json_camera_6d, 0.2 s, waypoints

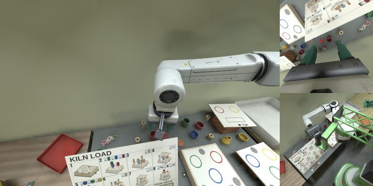R 81 144 428, 3 71 70, -99 -4 9, 64. Base. Camera 1482, 0 -75 -67
{"arm": {"position": [0.081, 0.144, 0.428], "rotation": [-0.095, 0.703, -0.705, -0.995, -0.044, 0.090], "gripper": 0.064}, "base": [0.000, 0.000, 0.000]}

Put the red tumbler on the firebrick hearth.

{"arm": {"position": [0.081, 0.136, 0.454], "rotation": [-0.258, 0.702, -0.664, -0.965, -0.154, 0.212], "gripper": 0.064}, "base": [0.000, 0.000, 0.000]}
